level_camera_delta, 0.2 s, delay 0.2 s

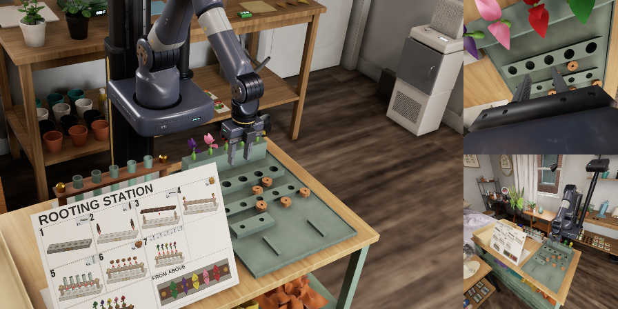R 97 906 1272, -1 100 0, 85 0 53, 42. Base. Camera 1019, 5 58 82, 100 -8 0

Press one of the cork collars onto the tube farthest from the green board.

R577534511499500498500
